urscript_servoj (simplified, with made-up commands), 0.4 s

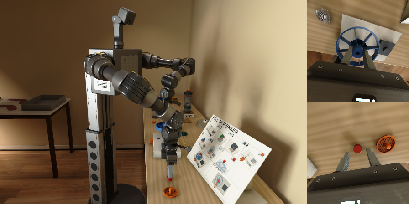R joints 82 32 -124 86 -52 -4 -62, 519 -300 48, 1 0 -100, 45 -89 0, 50. L joints 88 4 -112 115 -70 -11 46, 374 49 151, 0 0 -100, 43 -90 0, 32. Torso joints 895. Base. Camera 755 -1108 630, -37 89 -26, 92 39 2
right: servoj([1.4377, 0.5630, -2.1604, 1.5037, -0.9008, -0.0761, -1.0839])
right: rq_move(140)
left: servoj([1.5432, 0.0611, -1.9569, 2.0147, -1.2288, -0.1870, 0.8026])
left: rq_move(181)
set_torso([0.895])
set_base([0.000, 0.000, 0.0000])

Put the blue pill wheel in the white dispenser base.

right: servoj([1.4372, 0.5609, -2.1605, 1.5014, -0.9015, -0.0750, -1.0837])
left: servoj([1.5152, 0.0648, -1.9735, 1.9856, -1.2158, -0.2091, 0.7695])
left: rq_move(204)
set_base([0.000, 0.000, -0.0001])
